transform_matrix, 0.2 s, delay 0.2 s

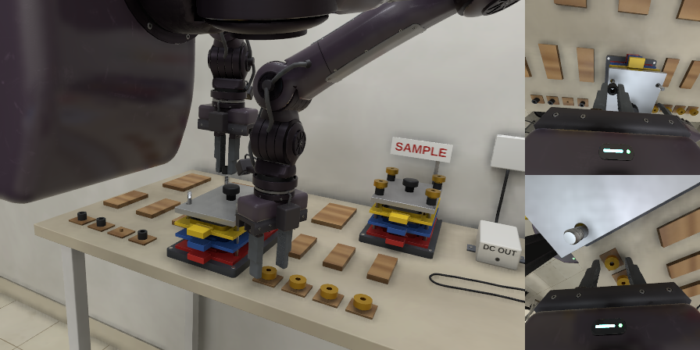R 355 -116 28, 0 0 -100, 93 -38 0, 46. L 489 56 135, 0 0 -100, 1 -100 0, 17. Base. Camera -201 -371 354, 86 43 -28, 46 -89 6
right matrix: 0.378 0.926 0.001 0.355 0.926 -0.378 -0.001 -0.116 0.000 0.001 -1.000 0.028; gripper: 0.046
left matrix: 1.000 0.006 0.000 0.489 0.006 -1.000 -0.001 0.056 0.000 0.001 -1.000 0.135; gripper: 0.017
base: 0.000 0.000 0.000

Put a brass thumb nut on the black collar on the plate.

right matrix: 0.379 0.925 0.002 0.353 0.926 -0.379 0.000 -0.116 0.001 0.002 -1.000 0.018
left matrix: 1.000 0.006 0.003 0.490 0.006 -1.000 -0.002 0.054 0.003 0.002 -1.000 0.120; gripper: 0.000
